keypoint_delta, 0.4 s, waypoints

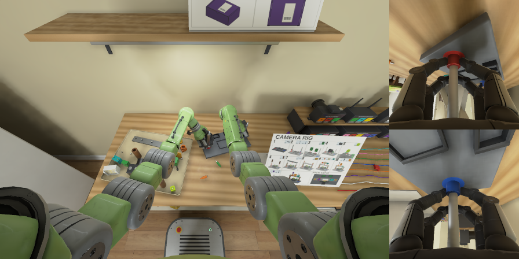R 327 732 523, 59 81 2, -4 1 100, 19, tips 17 -18 146, 18 16 145, -18 4 141, -18 -5 141. L 91 734 450, 54 81 -21, 36 0 93, 18, tips 19 16 145, 18 -18 146, -18 -5 141, -18 5 141. Base. Head 0 52. Camera 1623, 0 79 61, 100 0 0

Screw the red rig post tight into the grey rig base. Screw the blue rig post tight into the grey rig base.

R498498500498501504499501495t500499500i500501501m500501501r500499501 L502497499498500495501500503t500501500i500499500m500499501r500501501 B500500500
